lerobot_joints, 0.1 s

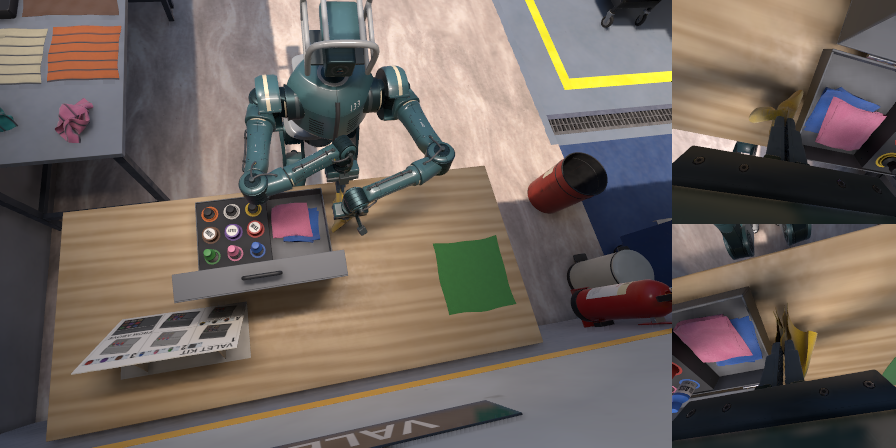R joints 93 14 -84 125 83 -99 109, 315 0 156, 24 0 -97, -1 100 0, 5. L joints 101 14 -96 90 106 -89 -105, 425 -1 158, -10 0 -99, 0 -100 0, 2. Torso joints 364. Base. Camera 798 -219 1287, -29 15 -94, 18 98 10
{"right_j1.pos": 92.8, "right_j2.pos": 14.5, "right_j3.pos": -84.2, "right_j4.pos": 125.3, "right_j5.pos": 82.8, "right_j6.pos": -98.5, "right_j7.pos": 109.4, "right_grip.pos": 4, "left_j1.pos": 101.1, "left_j2.pos": 13.9, "left_j3.pos": -95.6, "left_j4.pos": 89.9, "left_j5.pos": 106.4, "left_j6.pos": -88.7, "left_j7.pos": -104.9, "left_grip.pos": 2, "t1.pos": 363.6, "forward.pos": 0.0, "left.pos": 0.0, "turn_left.pos": 0.0}

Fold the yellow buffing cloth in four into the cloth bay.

{"right_j1.pos": 92.9, "right_j2.pos": 14.3, "right_j3.pos": -84.2, "right_j4.pos": 125.3, "right_j5.pos": 82.8, "right_j6.pos": -98.6, "right_j7.pos": 109.6, "right_grip.pos": 4, "left_j1.pos": 101.1, "left_j2.pos": 14.0, "left_j3.pos": -95.5, "left_j4.pos": 90.1, "left_j5.pos": 106.4, "left_j6.pos": -88.7, "left_j7.pos": -104.8, "left_grip.pos": 3, "t1.pos": 363.6, "forward.pos": -0.4, "left.pos": -24.9, "turn_left.pos": 0.1}
